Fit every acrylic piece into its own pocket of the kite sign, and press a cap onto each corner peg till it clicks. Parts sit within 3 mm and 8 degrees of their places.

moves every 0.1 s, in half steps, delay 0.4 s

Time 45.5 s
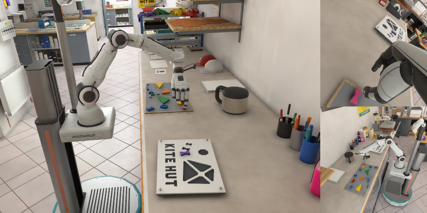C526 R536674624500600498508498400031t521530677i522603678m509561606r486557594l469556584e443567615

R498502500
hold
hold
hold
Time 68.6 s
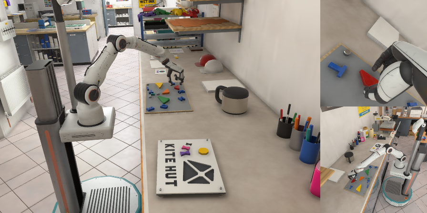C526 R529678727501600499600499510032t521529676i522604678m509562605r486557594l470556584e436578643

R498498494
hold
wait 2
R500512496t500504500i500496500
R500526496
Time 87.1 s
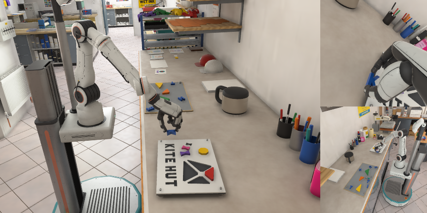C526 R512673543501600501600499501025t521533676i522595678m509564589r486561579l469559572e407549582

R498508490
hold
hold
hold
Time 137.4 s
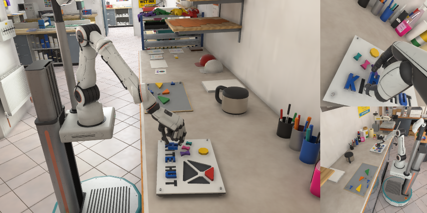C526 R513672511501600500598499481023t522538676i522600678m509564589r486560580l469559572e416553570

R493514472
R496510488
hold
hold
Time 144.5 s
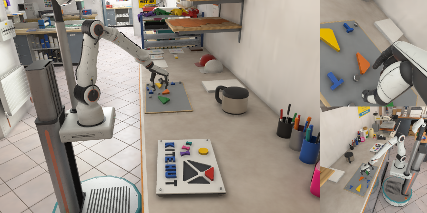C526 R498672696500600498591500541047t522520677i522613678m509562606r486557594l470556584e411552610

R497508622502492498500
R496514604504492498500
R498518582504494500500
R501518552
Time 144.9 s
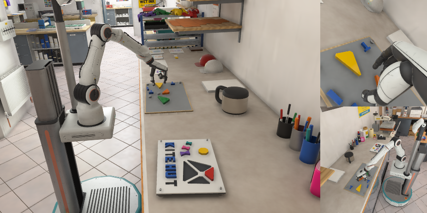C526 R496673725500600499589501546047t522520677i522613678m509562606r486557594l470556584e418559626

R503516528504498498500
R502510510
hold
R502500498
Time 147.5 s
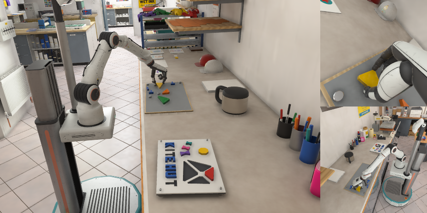C526 R496684748501600500586499550032t521530677i521606678m509562606r486557594l470556584e424573645

R500482492m500500495r500500496l501501497
R502468480500504500500m500500496r500501496l501501497
R507456448500512500500m500500496r500501496l500501497
R514454414500522500500m500500496r500501496l500501497
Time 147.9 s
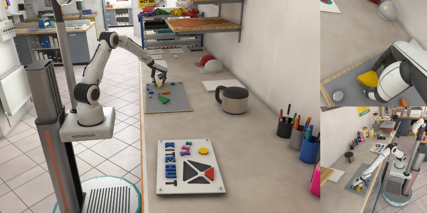C526 R496684748501600500586499550030t521530677i522603678m509561601r486557590l470556580e424573645

R518462390500528500500m500500496r500501496l500501497
R519476374498532502500m500501496r500501496l500501497
R521488369498532502500
R523496369498532500500m500502498r499502498
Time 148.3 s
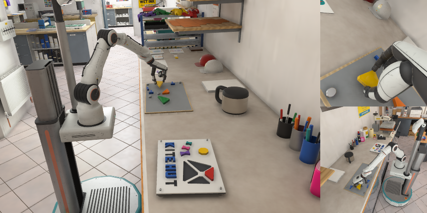C526 R497677741501600500589499545030t521530677i521602678m509561595r486558585l470558576e423569641

R521500367496534500500
R521500367496534500500
R523498369498532500500
R523500367496532502500
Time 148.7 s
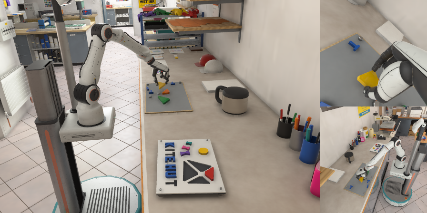C526 R502672715501600502597499523031t521530677i521602678m509563590r486559581l469559573e419560627

R521500369496532502500
R521500367496534500500
R521498369496534500500
R523498365496534500500
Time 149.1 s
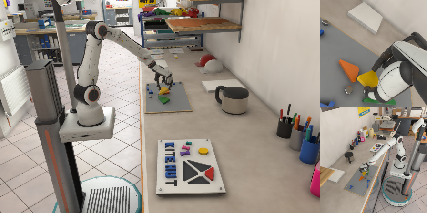C526 R506672690501600502600499502031t521530677i521602678m509564589r486560580l469559573e415554615

R523500365496532500500
R521500369498532500500
R523498367498534500500
R523498367496534500500
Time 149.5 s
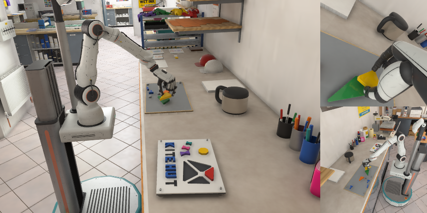C526 R511672662500600501598500478031t521530677i521602678m509564589r486560580l469559573e412551606

R523498367496534498500
R521500369496534498500
R521500367496534500500
R521500369496532500500
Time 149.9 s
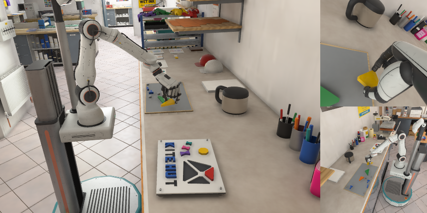C526 R516672631500600502588501452031t521530677i521602678m509564589r486560580l469559573e410550600

R521498367496532500500
R523498367496534500500
R523498369496534498500
R521500367496534498500
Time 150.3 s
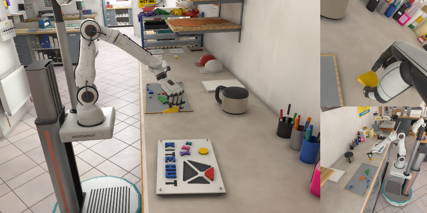C526 R521672603500600501574501433031t521530677i521602678m509564589r486560580l469559573e411550596

R521498367496534498500
R523498369496532500500
R523500367496532500500
R521500369496532500500
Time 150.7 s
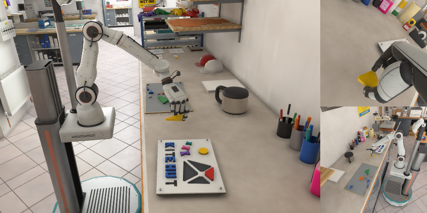C526 R525672579500600501558501419031t521530677i521602678m509564589r486560580l469559573e416551593

R521498369496534498500
R521498369496534498500
R521500369496532500500
R523500367496532500500
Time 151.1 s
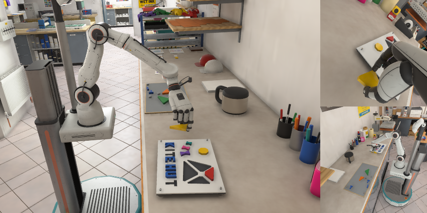C526 R531672547500600501534501406031t521530677i521602678m509564589r485560580l469559573e425554588

R523500369498534498500
R521500371498532498500
R519504376496530500500
R517508386496528500500
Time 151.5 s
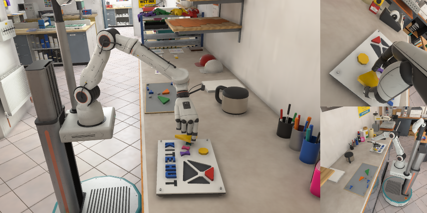C526 R535672523500600501513501401031t521530677i521602678m509564589r485560580l469559573e437560579

R516512406496524500500
R510514426496520498500
R507514454
R503510476498504498500
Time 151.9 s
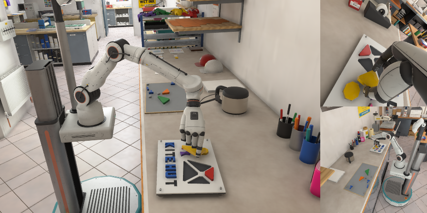C526 R541673492499600501487501401031t521530677i521602678m509564589r486560580l469559573e450572567

R500504492
R500500500498500500500
hold
hold
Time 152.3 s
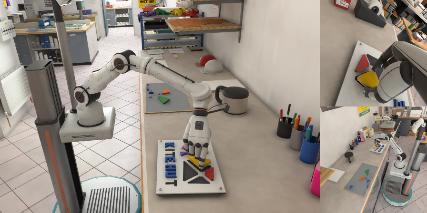C526 R543676478500600500475500403031t521530677i521602678m509564589r485560580l469559573e457584558

hold
hold
R496496504
R496496506
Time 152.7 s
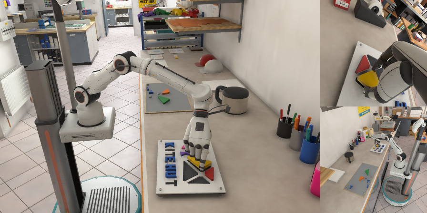C526 R543677477500600500475500403031t521530677i521602678m509564589r485560580l469559573e458585557

hold
hold
hold
R498500500
R498502498
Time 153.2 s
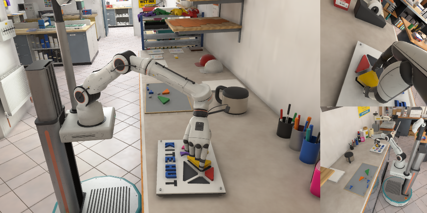C526 R543677478500600500475500403031t521530677i521602678m509564589r486560580l469559573e458584558

R500504498
R500506500
R498506502
R496506502
R498504502
hold
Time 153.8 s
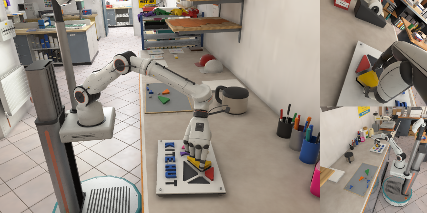C526 R543678477500600500475500403031t521530677i521602678m509564589r485560580l469559573e458585557

hold
hold
R498498502t501508499i501493499
Rt500501500i500499500
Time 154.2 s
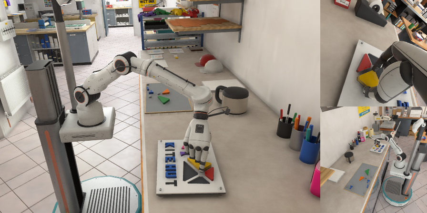C526 R543680477500600500475500403031t521530677i521602678m509564589r485560580l469559573e459586557

R498496502t500499500i500501500
R498492502t500499500i500501500
R498484500t500498500i500502500
R496480500t500497500i500503500m500500501r500500501l500500501
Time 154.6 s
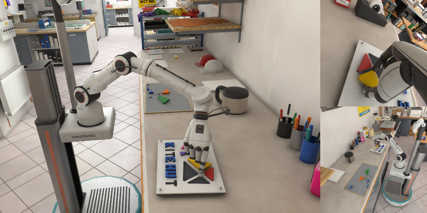C526 R543680477500600500475500403032t522530677i521603678m509564589r485560580l469559573e459586557

Rt500493500i500507500m500499507r500497504l501498505
R498496502i500505500m500499508r500498508l500498504
Rm500500509r500499506l501498508
Rm500500508r500500504
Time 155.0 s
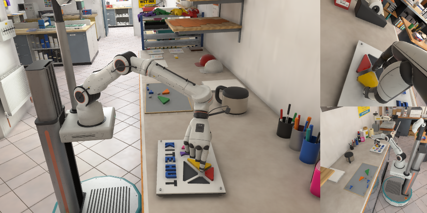C526 R543678477500600500475500403035t521528677i521605678m509564589r486560580l469559573e458585557

R496496504t500503500i500499500m500499508r500500507l501499506
R494488514t500507499i500495499m500499504r500500505l501499503
R489480532t500502500i500498500m500500502r500500504
R481476564500498500500
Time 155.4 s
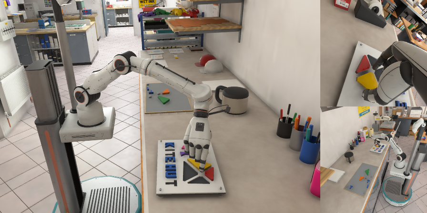C526 R543677477500600500475500403043t521522677i521610678m509563599r486558588l469556580e458585557

R472478595500496500500
R467484619500496500500
R463490629500496502500
R463496629502496502500
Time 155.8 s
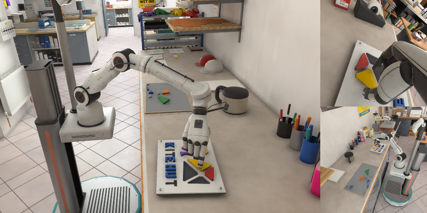C526 R542675482500600500475500403037t522526677i521608678m509562605r486557593l470555584e457582559

R463498631502496502500
R463498633502494502500
R463498631
R463500631504496502500
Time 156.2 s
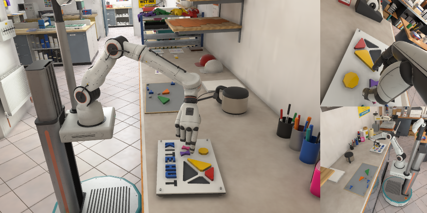C526 R535672507501600499478499402039t521525677i521608678m509562605r486557594l470555584e448569571

R463500633504496502500
R463498631502494502500
R463498631
R463500631504496502500
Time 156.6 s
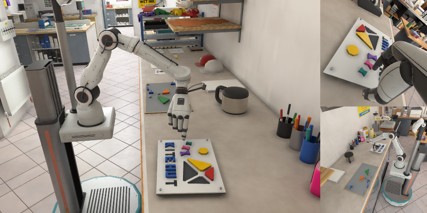C526 R529672531501600498481498402039t521525677i521608678m509562605r486557594l470555584e439560583

R465500629504494504500
R465500627504494504500
R463500631504496502500
R463500631504496502500
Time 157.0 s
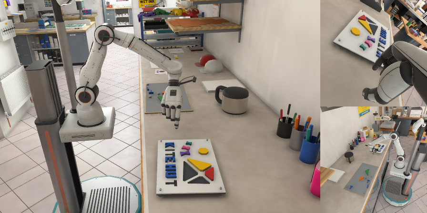C526 R520672563501600498485498401039t521525677i521608678m509562605r486557594l470555584e431556592

R463500631504494502500
R463500631504494502500
R463500631504494502500
R465500631
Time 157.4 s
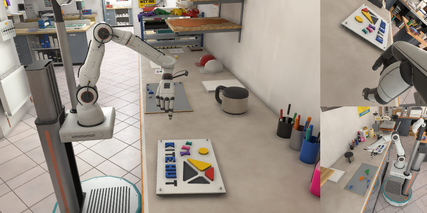C526 R512672591501600498489498401039t521525677i521608678m509562605r486557594l470555584e426554599

R465500631504496502500
R465500629504494502500
R463500629504494502500
R463500629504494502500
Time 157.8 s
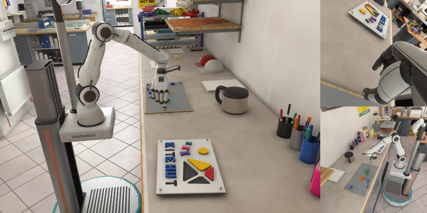C526 R505672619501600498493498400039t521525677i521608678m509562605r486557594l470555584e425555607

R465500629
R465498629504496502500
R465500629504494502500
R463500631504494502500
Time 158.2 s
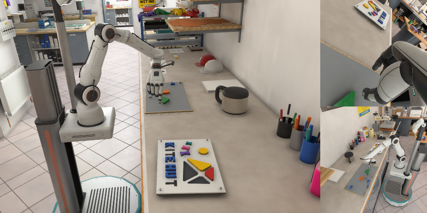C526 R498672643501600498496498400039t521525677i521608678m509562605r486557594l470555584e426558618

R465502627504494502500
R465506623504494500500
R467512615504494500500
R474518595
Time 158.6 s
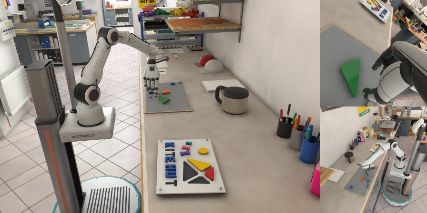C526 R489672675500600498500498400039t521525677i521608678m509562605r486557594l470555584e427565632

R480520572
R487520544
R495516524504498500500
R498508510
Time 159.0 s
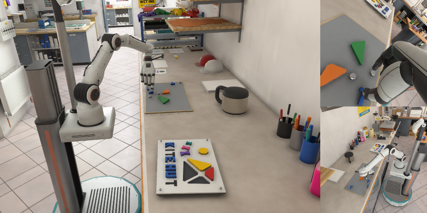C526 R482674700500600498503498400039t521525677i521608678m509562605r486557594l470555584e427577647

hold
hold
hold
hold
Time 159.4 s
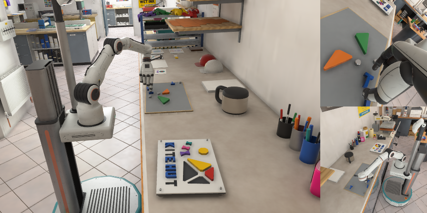C526 R480678709500600498504498400039t521525677i521608678m509562605r486557594l470555584e428585655

hold
R500500494
hold
hold
hold
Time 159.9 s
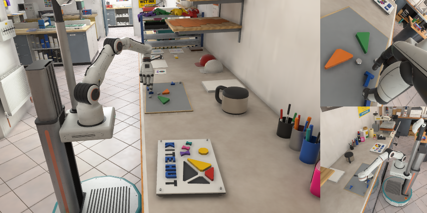C526 R480678709500600499504499400039t521525677i521608678m509562605r486557594l470555584e427585655

R498512498t500506500i500494500
R498526498
R498524498t500506500i500494500
R498512498t500505500i500494500
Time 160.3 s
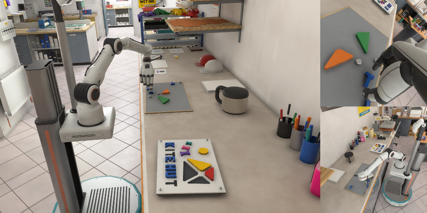C526 R480678709500600499504499400039t521525677i521608678m509562605r486557594l470555584e428584654

Rt500505500i500494500
Rt500505500i500494500
R500498498t500501500i500499500
Rt500504499i500495499m500500499r500500499
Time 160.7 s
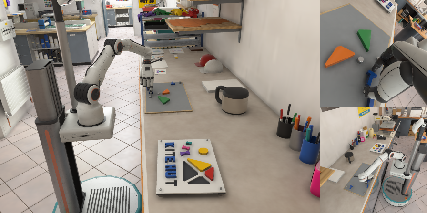C526 R480683709500600499504499400030t521531677i521602678m509562605r486557594l470555584e428586655

Rt501508498i501491498m500500496r500500496l500501497
Rt501511497i501489497m500499495l501501496
Rt501510498m500500495r500500496
Rt501511498i501489498m500500495r500500496l501501496
R498494496m500500496r500500496
R500482490m500500496r500501496l501501497
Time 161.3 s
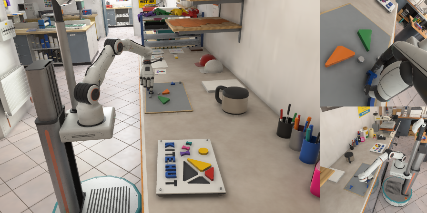C526 R480683709500600499504499400024t521534677i521598678m509562605r486557593l470555584e428586655

R502470478m500500496r500501496l500501497
R505458446500492500500m500500496r500501496l500501497
R508456412500484500500m500500496r500501496l500501497
R511462384500480500500
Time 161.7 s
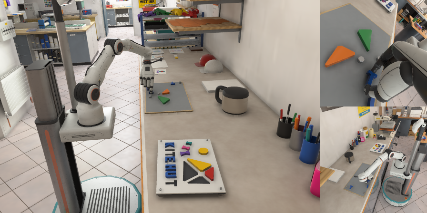C526 R480683709500600499504499400023t521535677i521597678m509562597r486557587l470557578e428586655

R511476372500478500500m500501497r499502498l500501498
R513486366498478500500
R513494366496478500500
R513498366496478500500m500501499r500502499
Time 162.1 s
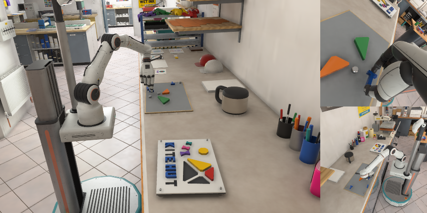C526 R482675698501600500510500401023t521535677i521597678m509562592r486558582l469558574e425574646

R513498364496478498500
R513496366496478498500
R513498366496478498500
R515498364496478498500
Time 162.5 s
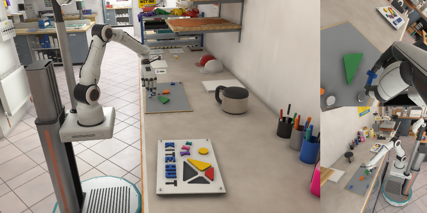C526 R485672670500600501527501404024t521535677i521597678m509563589r486560580l469559573e418559625

R515498364496478498500
R513498362496478498500
R513498364498480498500
R515498362496478498500
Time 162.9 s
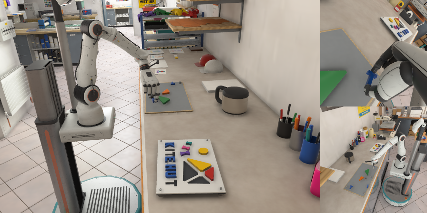C526 R488672642500600501544501410024t521535677i521597678m509564589r486561580l469559572e409551606

R513496366496478496500
R511496372496480496500
R511498380496482496500
R513498384496482496500
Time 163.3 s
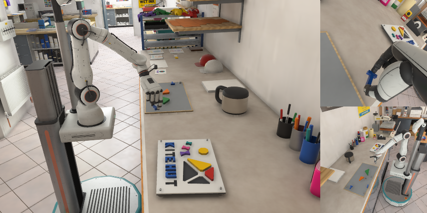C526 R490672617499600501557501418024t521535677i521597678m509564589r486561580l469559572e396548592

R511498386496484496500
R512496390494484496500
R510496394494484498500
R510496400496484498500
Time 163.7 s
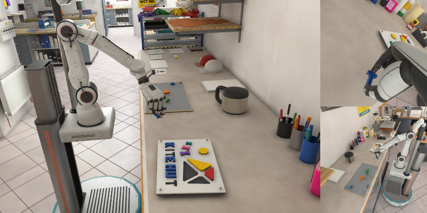C526 R494672586499600502571502430024t521535677i521597678m509564589r486561580l469559572e384549589

R508496412496488498500
R506494424496490498500
R506496432496490498500
R507496438498492498500
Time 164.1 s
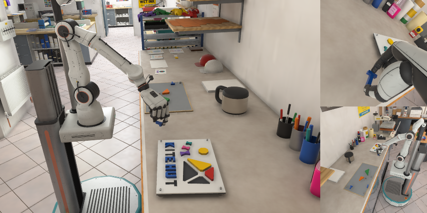C526 R496672562499600501580501440024t521535677i521597678m509564589r486561580l469559572e384549593

R505496442498492498500
R503496444498492498500
R503498444498492498500
R505500446498492500500t500511498
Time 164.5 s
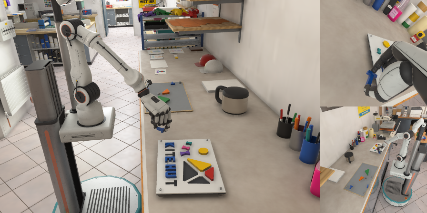C526 R498672548500600501585501447024t521535677i521597678m509564589r486561580l469559572e390548593

R505500440498490500500
R505500434498490500500
R506500428498488498500
R510498410498484500500
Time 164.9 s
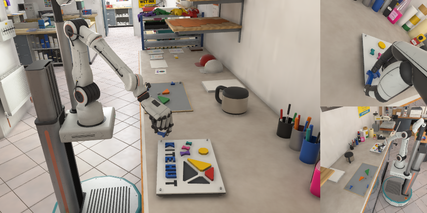C526 R499672535500600501588500453024t521535677i521597678m509564589r486561580l469559572e396548590

R511498386498480500500
R513500372498478500500
R513500370500478498500
R513498368500478498500
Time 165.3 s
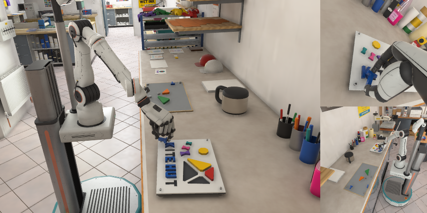C526 R501672523500600501591500459024t521535677i521597678m509564589r486561580l469559572e403549583

R511500370498480498500
R513504374498480498500
R511508386498480498500
R510510404498484498500
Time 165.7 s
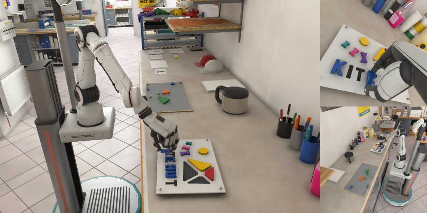C526 R504672494500600501597500476024t521535677i521597678m509564589r486561580l469559572e415554565

R506512422498488498500
R505512452
R501512476496498500500
R502506494
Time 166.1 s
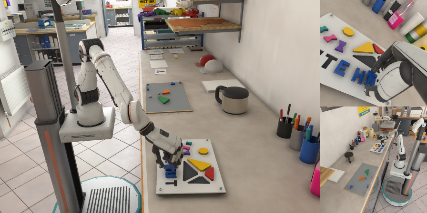C526 R507673467500600501600500493024t521535677i521597678m509564589r486561580l469559572e423567544

hold
hold
hold
hold
